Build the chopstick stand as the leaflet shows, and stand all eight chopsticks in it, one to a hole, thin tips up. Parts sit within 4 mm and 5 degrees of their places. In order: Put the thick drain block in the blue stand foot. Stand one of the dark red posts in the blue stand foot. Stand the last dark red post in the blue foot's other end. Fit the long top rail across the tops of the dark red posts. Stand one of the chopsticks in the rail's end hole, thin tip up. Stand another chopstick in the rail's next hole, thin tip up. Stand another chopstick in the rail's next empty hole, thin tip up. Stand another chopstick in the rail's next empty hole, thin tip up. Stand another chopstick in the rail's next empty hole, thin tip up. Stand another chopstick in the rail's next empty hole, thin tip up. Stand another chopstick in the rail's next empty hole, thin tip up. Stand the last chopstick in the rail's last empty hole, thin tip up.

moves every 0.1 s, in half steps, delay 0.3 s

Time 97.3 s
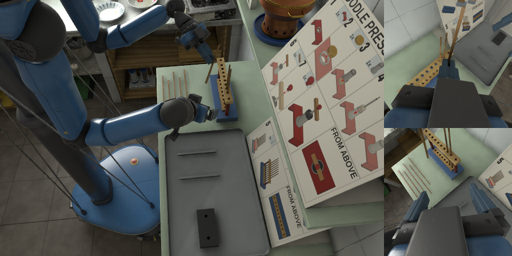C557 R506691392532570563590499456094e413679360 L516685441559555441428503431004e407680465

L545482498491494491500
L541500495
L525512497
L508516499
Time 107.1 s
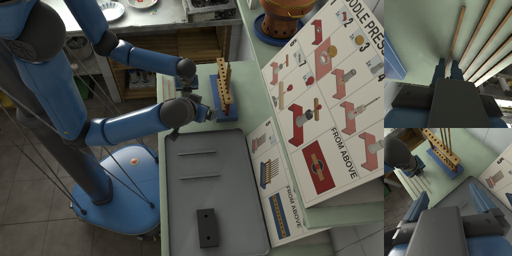C557 R506691392532570563590499456094e413679360 L490746457497594534400500490017e416678459

hold
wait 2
L500484500
L502466498498500500500
L506456497488496496500
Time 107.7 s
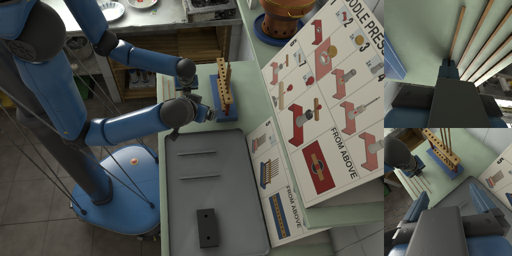C557 R506691392532570563590499456094e413679360 L489746457497594534400500490004e416678459

L509454493481490493500
L513456492475486493500
L517460490471484492500
L517462490469484492500
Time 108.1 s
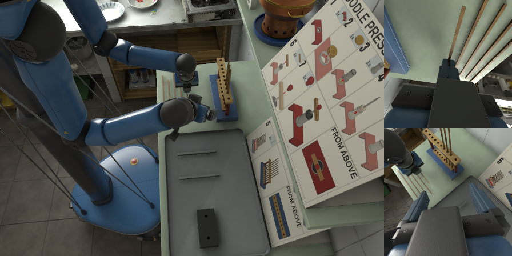C557 R506691392532570563590499456094e413679360 L490741456497595532401500490004e415678460

L517462490469486490500
L516460488469486490500
L516458488469484492500
L517458490467484492500
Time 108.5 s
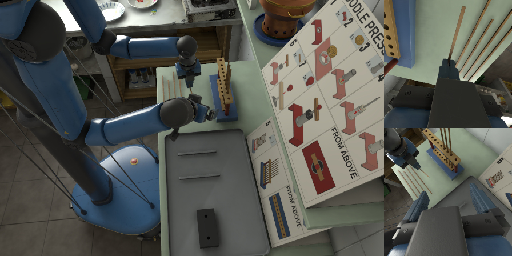C557 R506691392532570563590499456094e413679360 L494731454501600509403503477004e414679461

L517458490467484490500
L517458490469484490500
L519456490471486488500
L523454491472486486500
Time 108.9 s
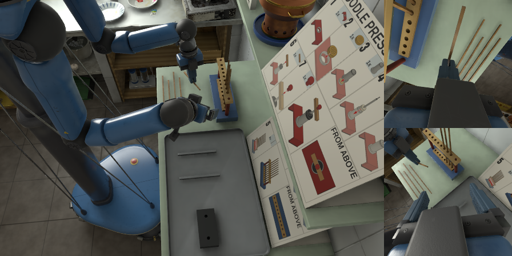C557 R506691392532570564590499456094e413679360 L497722452509598485406503465004e414679463

L523452491470484484500
L525450491470484482500
L527448491472486482500
L529446494474486480500
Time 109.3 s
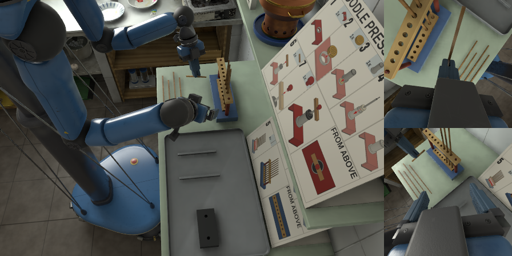C557 R506691392532570563590499456094e413679360 L502712450521591465411502454004e413679465

L529446496475484479500
L527446493475484479500
L527444495475484479500
L529442496475484479500
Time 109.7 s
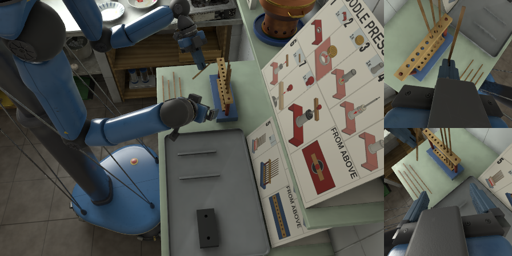C557 R506691392532570563590499456094e413679360 L507702448535580451417503445004e411679466

L529444496475484479500
L527446495475484479500
L529446498474486480500
L535452497478488483500
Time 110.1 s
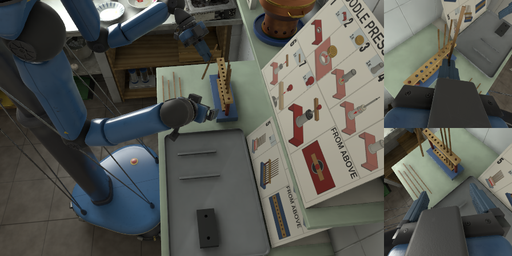C557 R506691392532570563590499456094e413679360 L514688447556560442426504433004e408680466

L541462497484490486500
L545482496491494491500
L541500495
L525510497
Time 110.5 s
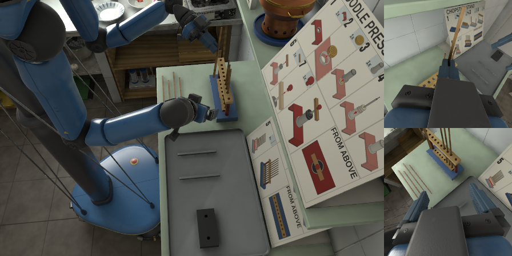C557 R506691392532570563590499456094e413679360 L521676446569540440434501425004e407680466

L508516501
L500514500
L498510500
hold
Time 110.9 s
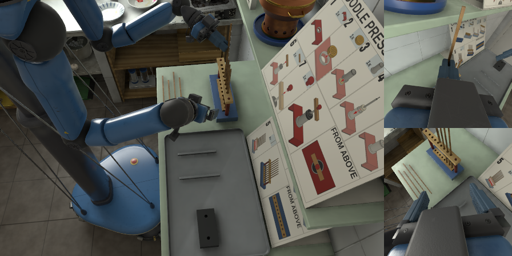C557 R506691392532570563590499455094e413679360 L529675445572535440436500423004e412679466

hold
hold
L500502500
L500504500
